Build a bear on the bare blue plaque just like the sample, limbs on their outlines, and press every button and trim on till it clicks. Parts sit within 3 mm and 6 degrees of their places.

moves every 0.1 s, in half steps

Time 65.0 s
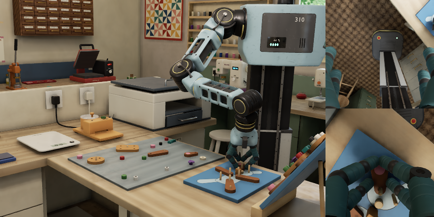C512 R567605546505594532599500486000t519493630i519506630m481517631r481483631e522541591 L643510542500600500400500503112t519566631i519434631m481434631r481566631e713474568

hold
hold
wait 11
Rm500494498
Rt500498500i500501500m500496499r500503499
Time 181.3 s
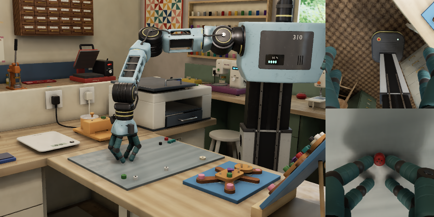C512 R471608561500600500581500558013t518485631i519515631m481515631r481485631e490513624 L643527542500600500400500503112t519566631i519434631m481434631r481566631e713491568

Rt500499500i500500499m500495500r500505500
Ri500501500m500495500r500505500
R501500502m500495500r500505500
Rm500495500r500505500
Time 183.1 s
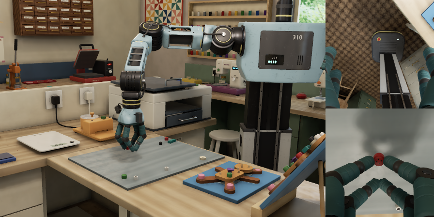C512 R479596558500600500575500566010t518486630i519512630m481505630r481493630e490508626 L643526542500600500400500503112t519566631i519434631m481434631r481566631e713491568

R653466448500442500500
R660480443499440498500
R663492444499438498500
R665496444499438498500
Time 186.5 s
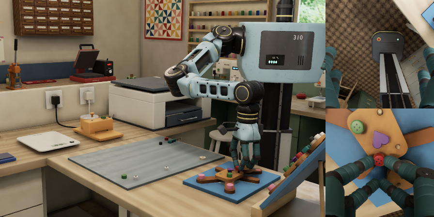C512 R564600524500600500471500596010t518486630i519512630m481505630r481493630e517545584 L643527542500600500400500503112t519566631i519434631m481434631r481566631e713491568

R501508504
R501508502
R501508502
R501508502
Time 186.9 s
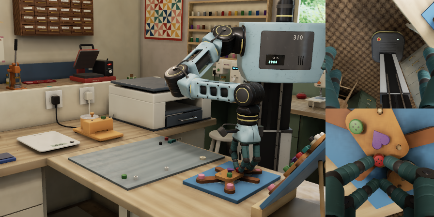C512 R564601524500600500471500596010t518486630i519512630m481505630r481493630e517545584 L643527542500600500400500503112t519566631i519434631m481434631r481566631e713491568

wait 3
Rt500505499i500492498m500493497r500508497
Rt500502499i500497499m500498499r500503499
Rt500499500i500501500m500501500r500499500
Rt500497500i500503500m500503500r500497500
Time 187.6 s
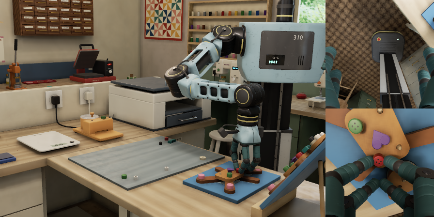C512 R565602524500600500471500596012t518485630i519513631m481506630r481493631e517545584 L643527542500600500400500503112t519566631i519434631m481434631r481566631e713491568

Rt500496500i500505500m500504500r500496500
Ri500504500
Ri500502500m500508500r500493500
Rt500501500i500501500m500509500r500493500
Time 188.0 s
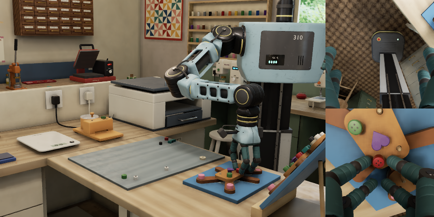C512 R564602524500600500471500596020t518481630i519517631m481510630r481488631e517545584 L643527542500600500400500503112t519566631i519434631m481434631r481566631e713491568

R501494502i500501500r500494500
R496478501500498500500t500501501m500505501
R485458501500492500500t500500501r500498501
R448452504500472500500
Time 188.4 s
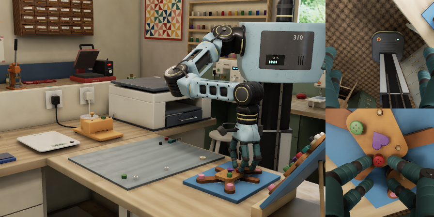C512 R564599524500600500470500595020t518482631i519518631m481518631r481483631e516544584 L643527542500600500400500503112t519566631i519434631m481434631r481566631e713491568

R404456504500450500500i500501500r500499500
R364468506500432500500
R341478506500420500500
R329488508500412500500
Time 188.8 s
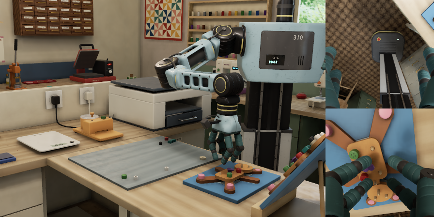C512 R546594524500600500442500582020t518482631i519519631m481518631r481482631e507538591 L643527542500600500400500503112t519566631i519434631m481434631r481566631e713491568

R324494507500408500500
R324496507500406500500
R324496505500406500500
R324498505500406500500
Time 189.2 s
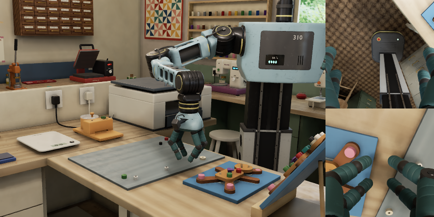C512 R518593525501600500410501543021t518482631i519519631m481518631r481482631e499531600 L643527542500600500400500503112t519566631i519434631m481434631r481566631e713491568

R324500507499406503500
R328504506499408503500
R335510508499410503500
R354520507499422503500
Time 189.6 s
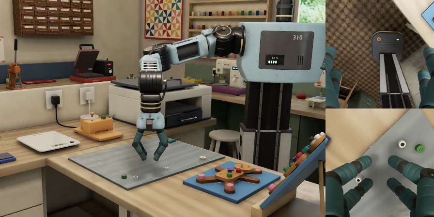C512 R490594526501600500400501495021t518482631i519519631m481518631r481482631e497528602 L643527542500600500400500503112t519566631i519434631m481434631r481566631e713491568

R377528506499436503500
R413534506499458503500
R444534505499474503500
R472524504
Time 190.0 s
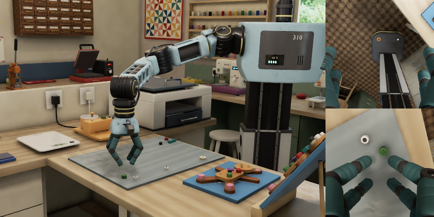C512 R473599527501600500406501467021t518482631i519519631m481518631r481482631e499529598 L643527542500600500400500503112t519566631i519434631m481434631r481566631e713491568

R489512504501494502500
R499504503
hold
hold
